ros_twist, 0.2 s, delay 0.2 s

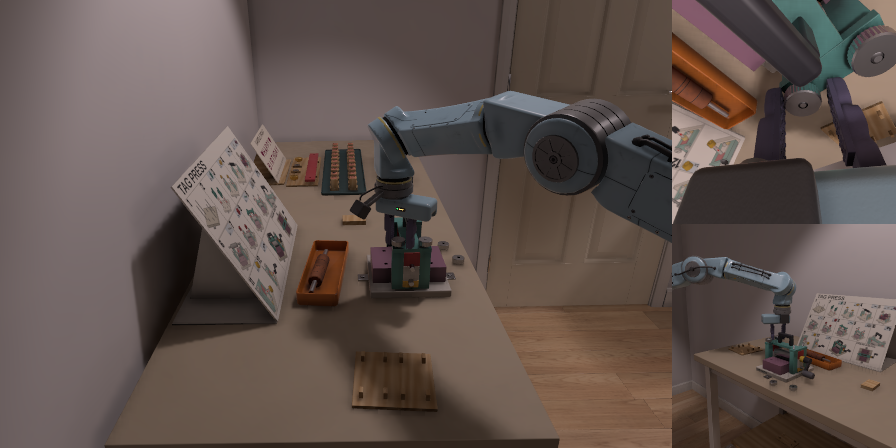R 771 43 119, -1 1 -100, -92 -40 1, 30. Base. Camera 127 605 529, 76 -51 -41, -57 -82 -3

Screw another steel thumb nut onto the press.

twist: {linear: {x: -0.022, y: 0.014, z: 0.002}, angular: {x: 0.00, y: -0.01, z: 2.02}}
gripper: {position: 0.030}
cmd_vel: {linear: {x: 0.000, y: 0.000}, angular: {z: 0.00}}
